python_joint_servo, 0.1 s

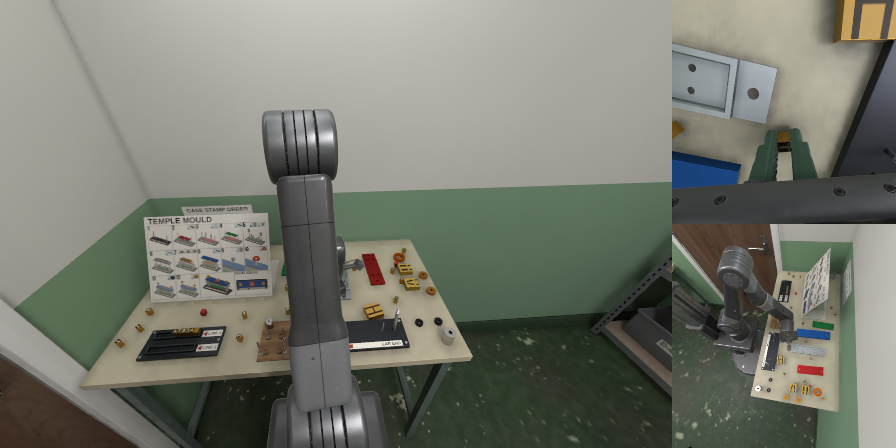R joints -6 35 112 0 32 -102, 429 -30 24, 1 0 -100, -95 -31 -1, 12. Torso joints 418. Base. Camera -80 -6 678, 83 -6 -56, -7 -100 0
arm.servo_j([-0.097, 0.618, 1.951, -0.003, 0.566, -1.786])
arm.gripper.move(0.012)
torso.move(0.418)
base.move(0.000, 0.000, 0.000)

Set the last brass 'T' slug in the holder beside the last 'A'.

arm.servo_j([-0.092, 0.583, 1.942, 0.012, 0.609, -1.787])
arm.gripper.move(0.000)
